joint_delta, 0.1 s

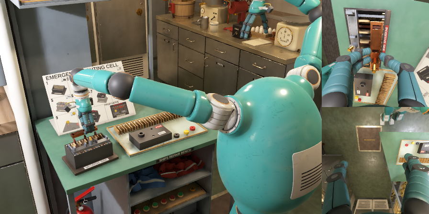R joints 156 80 -104 92 135 -115 -44, 328 -270 457, 0 0 -100, 0 100 0, 126, tips 0 -75 146, 12 74 147, -12 74 147. L joints 110 83 -118 66 -61 80 -2, 480 537 135, -4 0 -100, 100 4 -4, 17, tips 0 17 145, 12 -17 146, -12 -17 146. Torso joints 482. Base. Camera -717 938 843, 75 -49 -45, -55 -83 -1

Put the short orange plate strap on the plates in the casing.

R500500500500500500500500 L501499498504496500505485t500470484i500524489m500524489
